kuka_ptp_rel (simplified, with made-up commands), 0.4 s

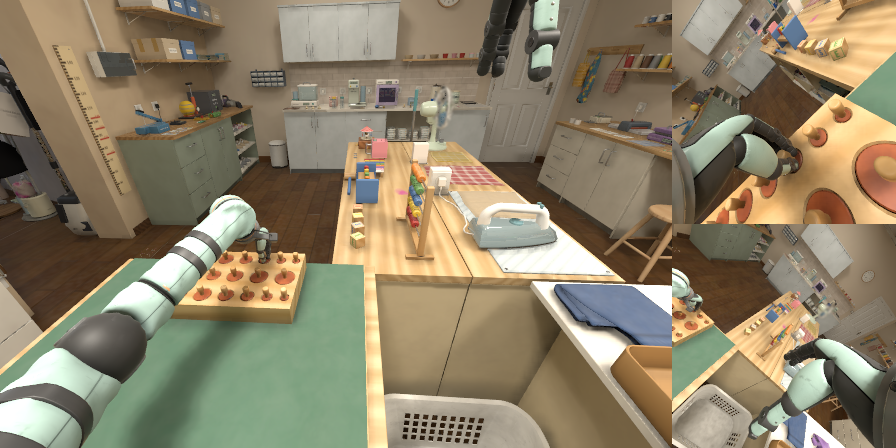R joints 156 58 -94 81 -106 112 -162, 464 -99 508, 0 0 -100, 100 0 0, 81, tips 13 -10 103, 18 89 104, 3 90 105. L joints 73 37 -29 50 62 -80 44, 737 285 72, 0 0 -100, -100 -10 0, 2, tips 13 -32 104, 20 -46 105, 5 -49 105. Torso joints 206. Base. Head 7 20. Camera 180 13 512, 86 12 -50, 13 -99 -2

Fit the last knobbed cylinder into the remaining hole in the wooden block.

L: PTP_REL {A1 0.03, A2 0.01, A3 -0.02, A4 0.12, A5 -0.16, A6 -0.33, A7 0.71}
L: GRIP(8.3)
L: SET_thumb({thumb_x -0.1, thumb_y 5.8, thumb_z 0.8})
L: SET_index({index_x 0.3, index_y -5.1, index_z 0.4})
L: SET_middle({middle_x 0.2, middle_y -5.4, middle_z 0.8})
